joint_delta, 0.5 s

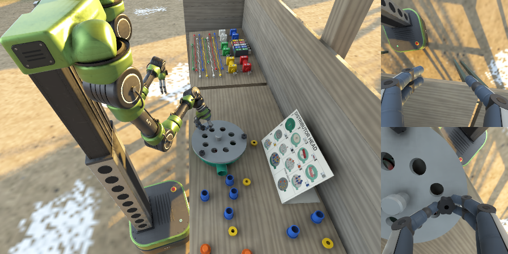R joints -50 13 81 -38 -96 -88, 425 91 971, -2 2 -100, -70 71 3, 21, tips 0 -18 143, 12 20 146, -12 21 146. L joints 50 -18 124 -18 -71 -152, 264 491 1037, 0 0 -100, 22 98 0, 79, tips 0 49 145, 12 -47 147, -12 -48 147. Torso joints 827. Base. Camera 181 -748 1888, 13 68 -72, 96 -26 -7

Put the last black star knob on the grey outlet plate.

R462575379507523550485t500532483i500469485m500468484 L500499501500500500501t500500500i500500500m500500500 B500500500
